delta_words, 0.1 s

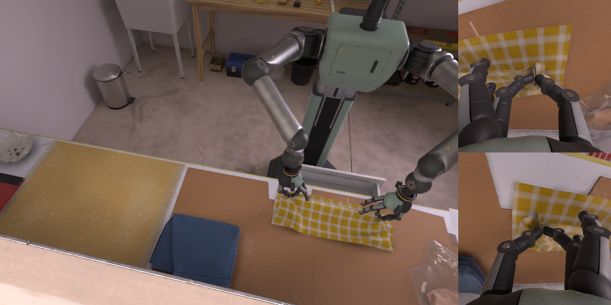R 251 1057 586, 7 99 -12, 100 -6 4, 0, tips 0 4 142, 23 77 145, 0 20 145, -23 77 145. L 616 1054 489, -12 99 -8, 88 7 -47, 0, tips 0 9 144, 23 -78 145, 0 -7 147, -23 -78 145. Base. Camera 1979, 0 79 61, 100 -1 0

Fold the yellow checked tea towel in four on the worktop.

R right 3 down 12 away 14 tipaway 1 tipright 1t500516490i500501499m500470486r500501499 L right 4 down 12 away 13 tipaway 1t500477487i500500500m500537475r500500500 B500500500
